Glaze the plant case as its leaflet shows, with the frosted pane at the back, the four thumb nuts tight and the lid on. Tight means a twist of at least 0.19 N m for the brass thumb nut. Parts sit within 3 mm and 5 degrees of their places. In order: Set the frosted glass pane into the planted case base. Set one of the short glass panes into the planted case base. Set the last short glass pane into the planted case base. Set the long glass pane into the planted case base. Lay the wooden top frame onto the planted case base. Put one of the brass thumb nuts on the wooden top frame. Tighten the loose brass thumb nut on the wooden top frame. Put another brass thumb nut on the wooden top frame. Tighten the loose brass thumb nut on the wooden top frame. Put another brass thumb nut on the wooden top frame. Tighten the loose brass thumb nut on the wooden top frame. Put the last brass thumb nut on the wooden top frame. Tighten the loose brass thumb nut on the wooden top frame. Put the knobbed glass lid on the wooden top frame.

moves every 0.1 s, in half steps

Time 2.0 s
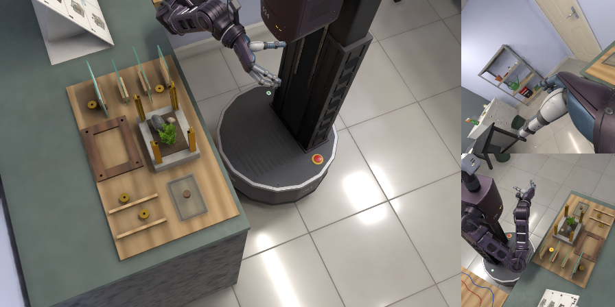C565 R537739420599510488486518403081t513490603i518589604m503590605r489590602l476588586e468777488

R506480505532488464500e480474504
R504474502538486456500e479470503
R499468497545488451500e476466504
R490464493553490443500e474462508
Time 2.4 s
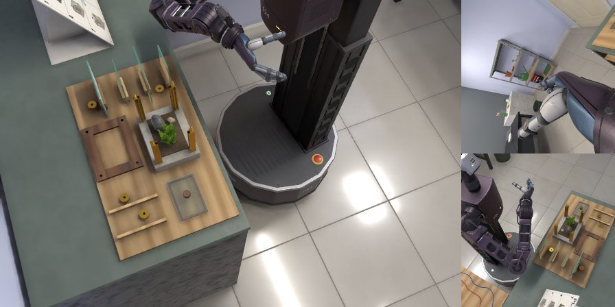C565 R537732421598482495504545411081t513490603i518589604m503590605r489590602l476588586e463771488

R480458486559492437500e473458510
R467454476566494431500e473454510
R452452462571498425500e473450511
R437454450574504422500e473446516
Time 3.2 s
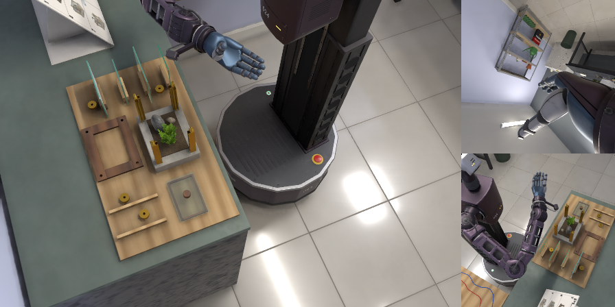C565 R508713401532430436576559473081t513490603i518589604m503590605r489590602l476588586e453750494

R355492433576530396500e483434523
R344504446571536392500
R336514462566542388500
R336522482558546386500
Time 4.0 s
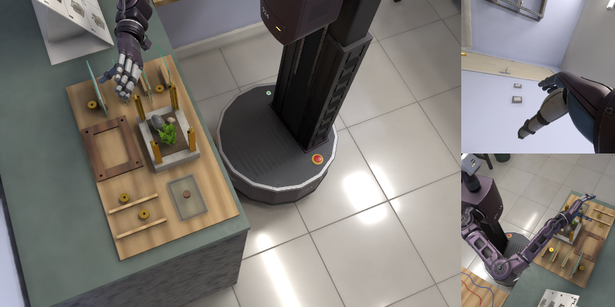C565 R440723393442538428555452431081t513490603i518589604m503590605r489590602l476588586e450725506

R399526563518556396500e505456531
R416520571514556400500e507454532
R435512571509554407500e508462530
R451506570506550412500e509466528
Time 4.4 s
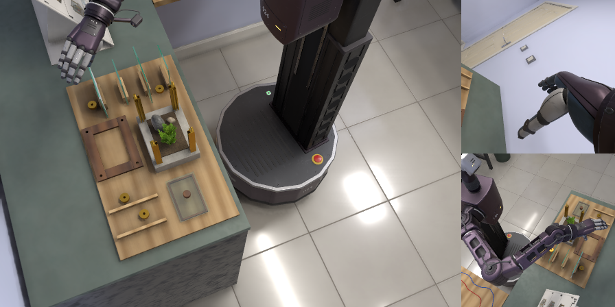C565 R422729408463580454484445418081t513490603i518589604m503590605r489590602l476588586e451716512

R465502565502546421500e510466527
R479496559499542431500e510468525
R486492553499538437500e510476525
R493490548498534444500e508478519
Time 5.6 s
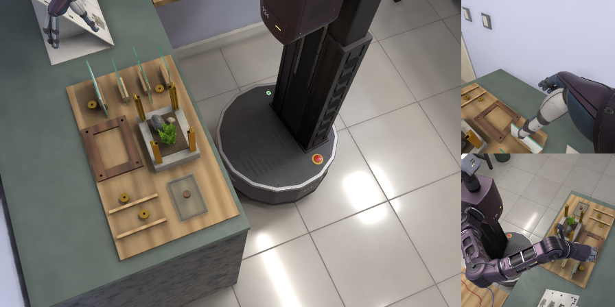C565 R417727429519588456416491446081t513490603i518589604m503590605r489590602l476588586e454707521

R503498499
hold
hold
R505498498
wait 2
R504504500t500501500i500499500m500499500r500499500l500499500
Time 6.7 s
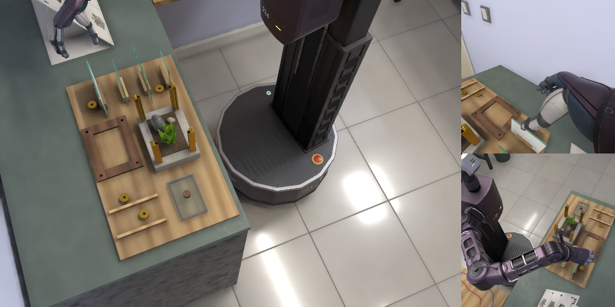C565 R417740428519588456416491446062t513502604i518575605m503578605r490578602l476580590e453712523

R501616498t500513500i500488500m500488500r500488500l501482502e492542507
R501610498501502503500t500514500i500488500m500488500r500488500
R503592499t500512500i500488500m500488500r500488500l500491500
R503570499t500509500i500495500m500495500r500495500
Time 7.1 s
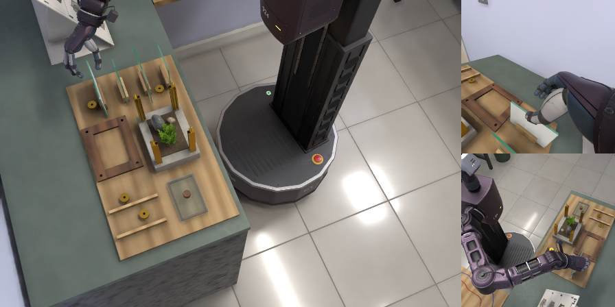C565 R417760428518588456416491446035t513516604i518562605m503565605r490565602l477562592e451721523

R503536499t500502500i500496500m500495500r500495500
R503512499t500498500i500499500m500499500r500497500l500499500
R503500499500500500500t501507498i500494499m500496499
Rt500502500i500499500m500498500r500498500
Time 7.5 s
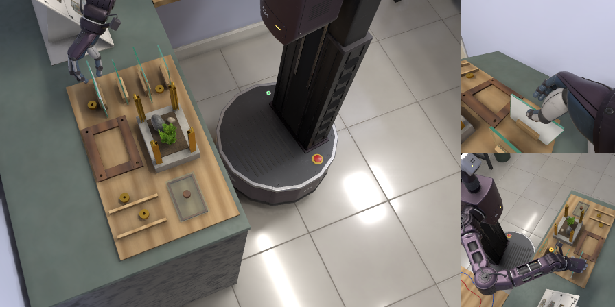C565 R417767428518588456416491446026t513520604i518557605m503559605r490558602l477559592e451723523

Rt500508498i500496499m500497499
R504502500t499497500i500502500m500501500
R506510501500502500500t500498500m500500501
R506520501m500500501
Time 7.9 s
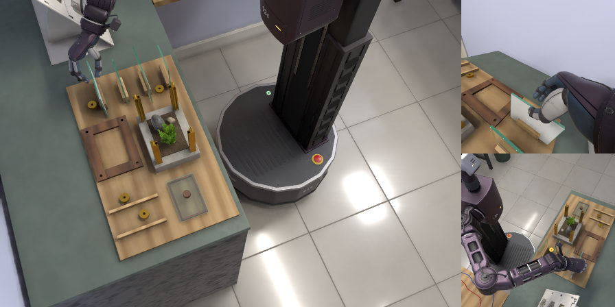C565 R417768428518588456416491447021t513523603i518556605m503557605r490557602l477559592e451724523

R504528500t500499501
R503528499
R503522499
R503514499
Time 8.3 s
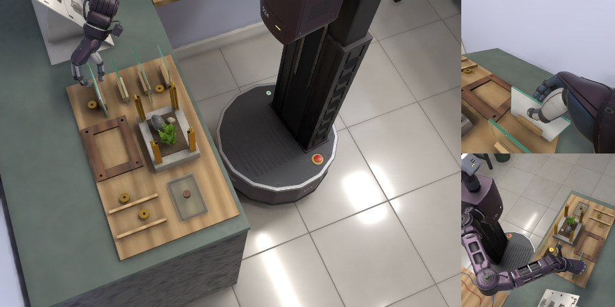C565 R417774428518588456416491447022t513522604i518556605m503557606r490557602l477559592e451727523

hold
R502500501
hold
hold
Rt500505500i500496500m500494499r500495500l500495500
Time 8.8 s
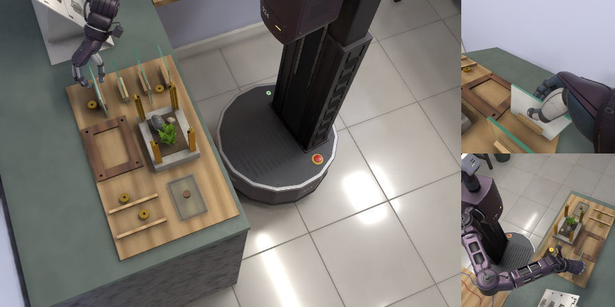C565 R417775429518588456416491447022t513522604i518556605m503557606r490557602l477559592e451727523

hold
Ri500496500m500494500r500494500l500495500
Rt500504500i500496500m500496500r500494500l500494500
Rt500504500i500496500m500496500r500494500l500494500
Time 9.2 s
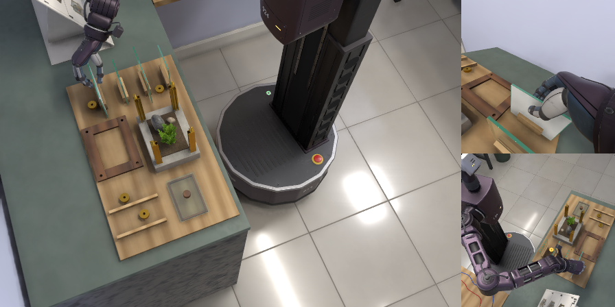C565 R417775429518588456416491447011t513527604i518552605m503550605r490550602l477553592e451727523

Rt500504500i500496500m500495500r500494500l500494500
Rt500504500i500496500m500495500r500494500l500494500
Rt500504500i500496500m500495500l500495500
Rt500505500i500496500m500496500
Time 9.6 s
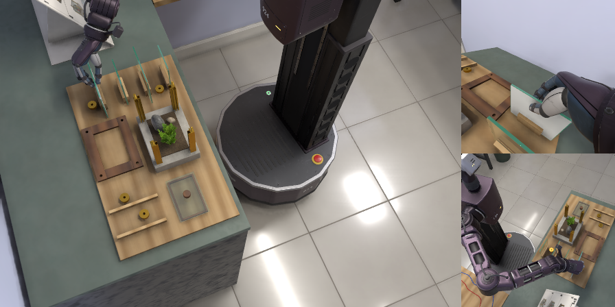C565 R417775429518588456416491447001t513532605i518547605m503544605r489543603l476545592e451727523

Rt499500500i500495500m500499500
Rt500504498i500499499m500499499r500497500l500497500
Rt501509497i500497498m500498498
Rt501513495i499496497m500497498
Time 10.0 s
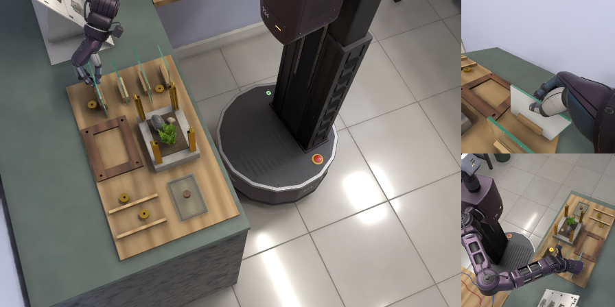C565 R417775429518588456416491447000t513532604i518546605m503543605r489541603l476542592e451727523

Rt501511496r500497499
hold
hold
R503474499e502480501
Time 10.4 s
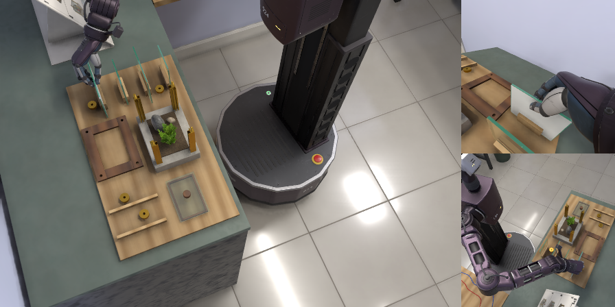C565 R417775429518588456416491447000t513533604i517546605m503543605r489540603l476541592e451727523

R505448498r501498499
R513424491
R521412483
R536408466
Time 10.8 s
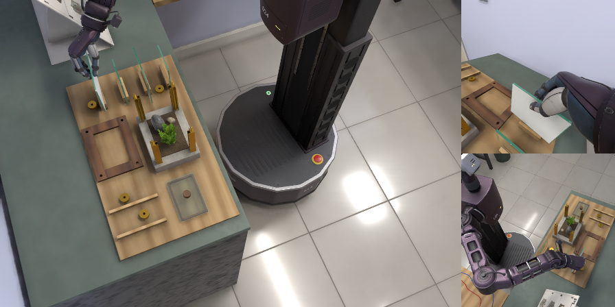C565 R419761427518588456416491447000t513534604i517546605m503543605r489540603l476541592e451720523

R549414452
R560420442e506448459
R567426439t500509497i500494498
R569432438
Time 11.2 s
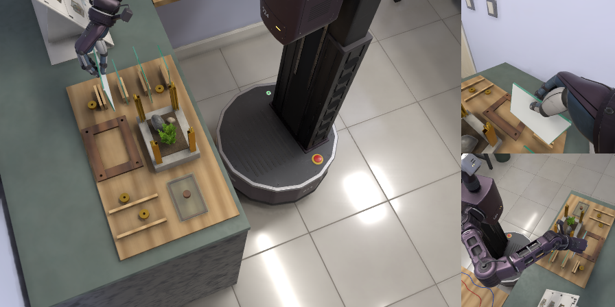C565 R430745416518588456416491447000t513534604i517547605m503543605r489540603l476541592e452710515

R570434436
R571438434
R571438434e522452435
R573446430e525454432
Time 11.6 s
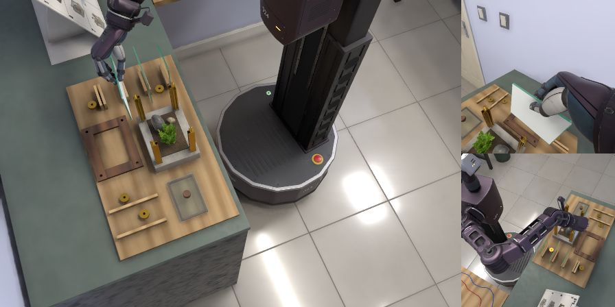C565 R444732403518588456416491447000t513533604i517546605m503543605r489540603l476541592e456701502

R571462434e526464435
R551498453
R527530475
R511530492
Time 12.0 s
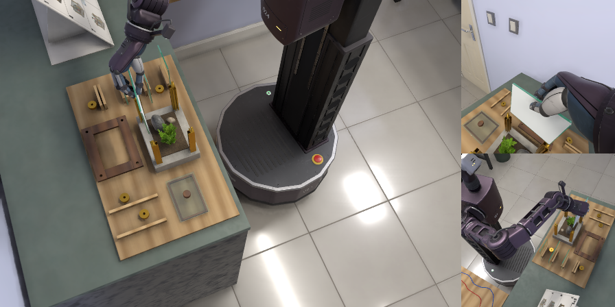C565 R454731393518588456416491447000t513533604i517546605m503543605r489540603l476541592e459698492

R505512498
hold
hold
hold
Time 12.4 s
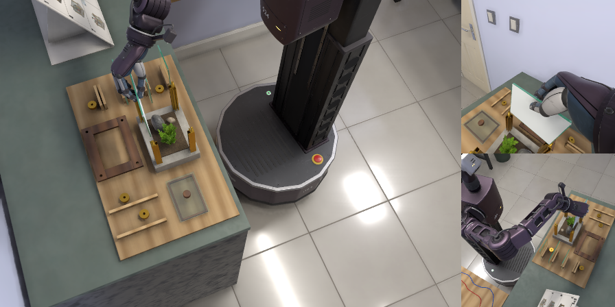C565 R455732392518588456416491447000t513533604i517546605m503543605r489540603l476541592e459698492

R502502501500496504500
R502506501498492508500
R503514499497492507500t499509497
R503520499497494505500
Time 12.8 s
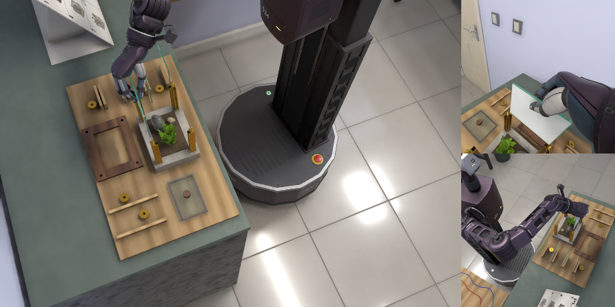C565 R454734393517588455418487444000t513533604i517546605m503543605r489540603l476541592e458700493

R504520500
R504514500
R503508499
hold
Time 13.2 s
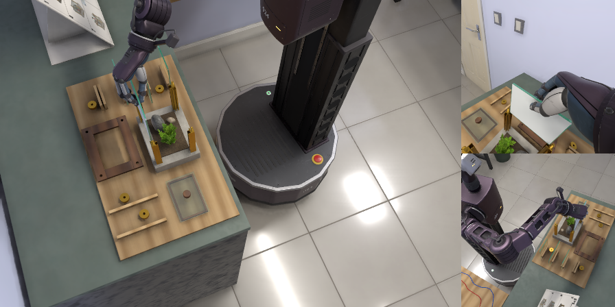C565 R455737393516588455419486443000t513533604i517546605m503543605r489540603l476541592e457702493

hold
hold
R504500500
R504504500
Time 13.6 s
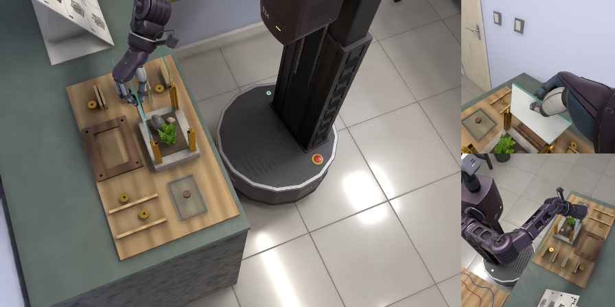C565 R454737392516588455419486443000t513533604i517546605m503543605r489540603l476541592e457702493

R503508499
R503510499
R503510499
R504510500
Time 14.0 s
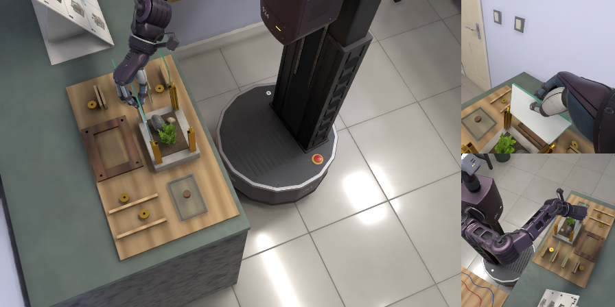C565 R454740392516588455419486443000t513533604i517546605m503543605r489540603l476541592e456703493

R504508500
R503506499
R503504499
hold
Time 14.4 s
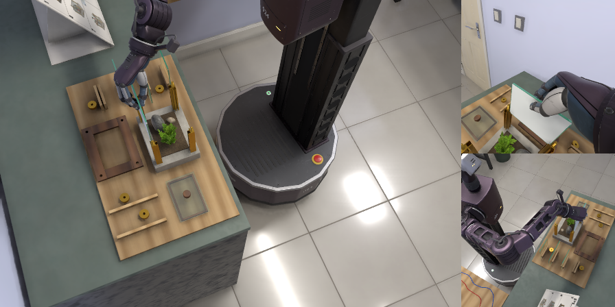C565 R454741392516588455419486443000t513533604i517546605m503543605r489540603l476541592e456704493

hold
hold
R504522502
R504546502e493520497
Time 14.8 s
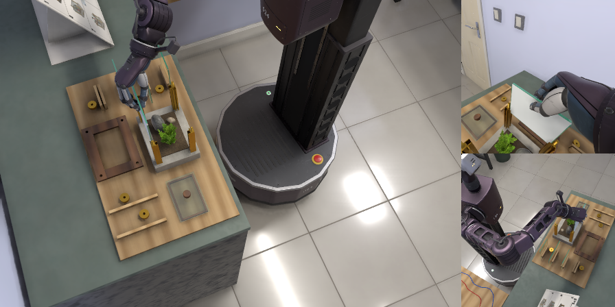C565 R455745393516588455419486443000t513533604i517546605m503543605r489540603l476541592e456705493

R503562499e491526496
R503564499
R503568499
R503566499
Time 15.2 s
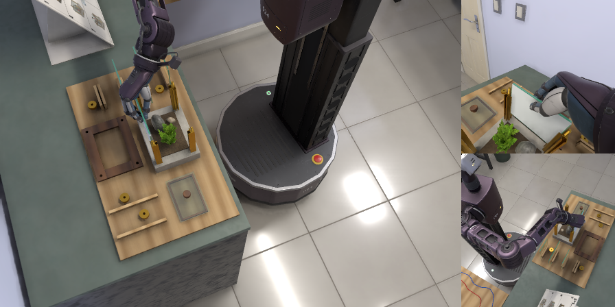C565 R454758393516588455419486443000t513533604i517546605m503543605r489540603l476541592e454712491

R504554500
R504540500
R502522501
hold
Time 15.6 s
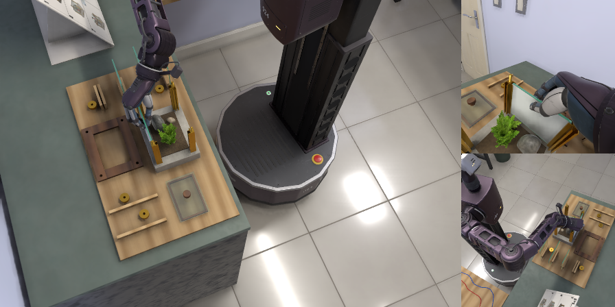C565 R454766393516588455419486443000t513533604i517546605m503543605r489540603l476541592e452718491

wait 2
R503498499t499505498i500497499m500499499
Rt501500500i500499500m500499500r500499500
Rt500498500i500502500m500502500r500502500l500502500
R504498500t500496500i500504500m500504500r500504500l500505500
Rt499490500i500511500m500513500r500518501l500512500
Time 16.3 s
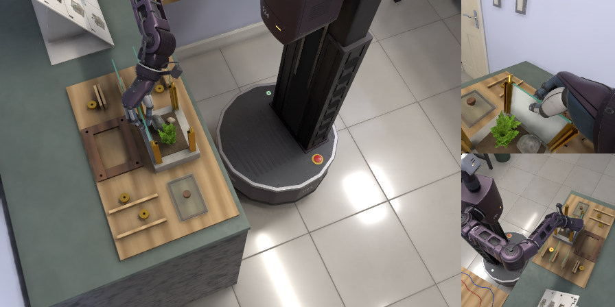C565 R454766393516588455419486443003t513531604i517548605m503545605r489541602l476543592e452718491

Rr500513500l500515500
Ri500505500l501509500
Rr500505499l501507500
hold
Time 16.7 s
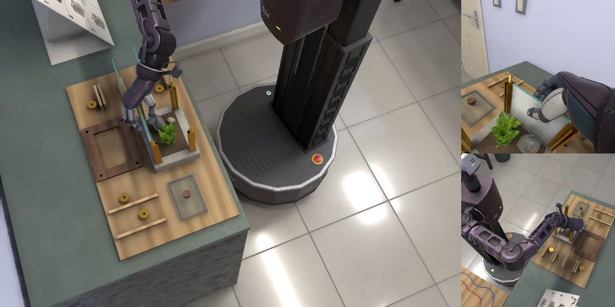C565 R454766393516588455419486443022t512522605i517557605m503556605r489555602l477556592e452718491

hold
hold
hold
R503478499e504478500
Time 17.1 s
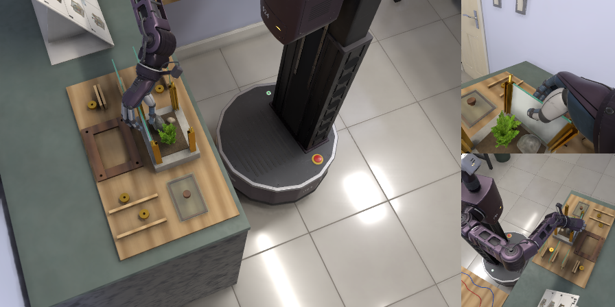C565 R454766393516588455419486443022t512522605i517556605m503557605r489557602l477559592e452718491

R501456498
R493444492
R483444490504500502500
R480438504515500505500
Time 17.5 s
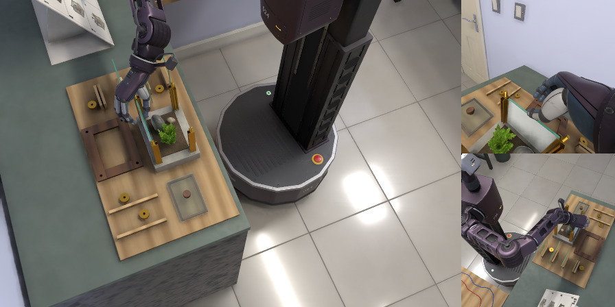C565 R452755392516589457419487443022t512522605i517556605m503557605r489558602l477559592e454711491

R484436525526502510500
R482462551532502513500e517444515
R476492569533504514500e510462527
R470516578536504513500e504478529
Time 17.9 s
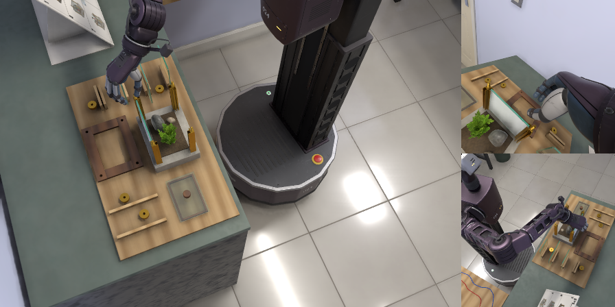C565 R446749404507597477419492442022t512522605i517556605m503557605r489558602l477559592e457701494

R469522576534502512500e502484528
R469524574534502512500
R471526575533504514500
R472532573535504514500
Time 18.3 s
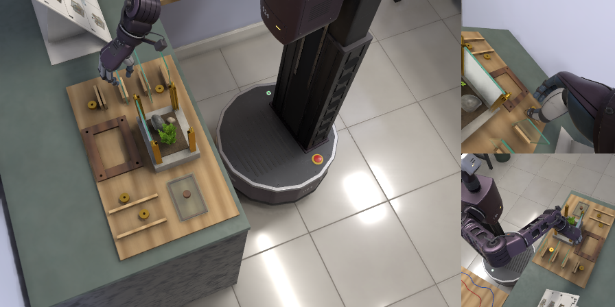C565 R439755420498600501418499443022t512522605i517556605m503557605r489558602l477559592e457698500

R473536571535502514500
R474544565534502512500e499500506
R477550558532504511500e499504497
R486552540528502511500e499508484
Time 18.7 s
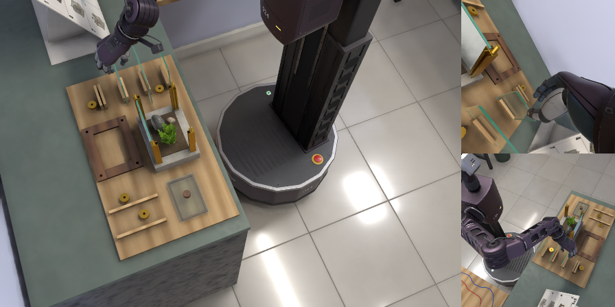C565 R433764434490596525416505445022t512522605i517556605m503557605r489558602l477559592e457699501

R494546522523502508500
R499528506
R502510501504500502500
R503500499
